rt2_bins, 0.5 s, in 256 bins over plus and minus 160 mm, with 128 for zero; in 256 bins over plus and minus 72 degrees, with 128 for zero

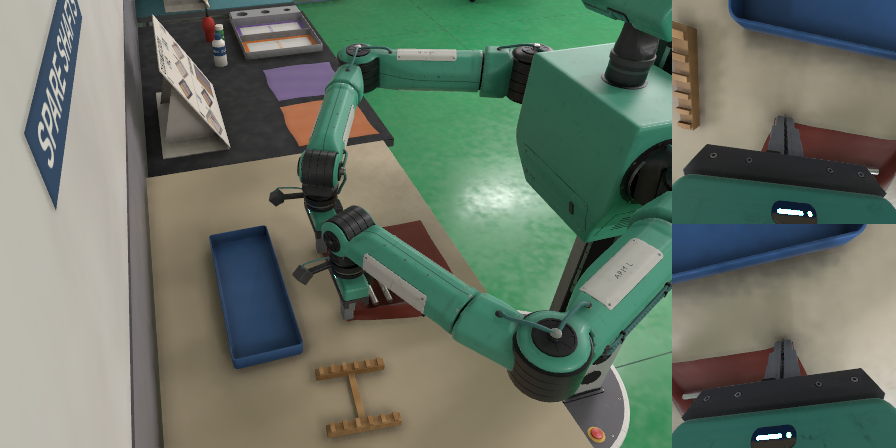R 619 -103 14, 0 -1 -100, 0 -100 1, 2. L 620 94 13, 0 0 -100, 0 -100 0, 2. Base. Camera 845 779 847, -22 -73 -65, -96 28 0

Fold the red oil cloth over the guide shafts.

0 121 128 145 128 122 128 251 121 128 145 128 122 128 255 128 128 128
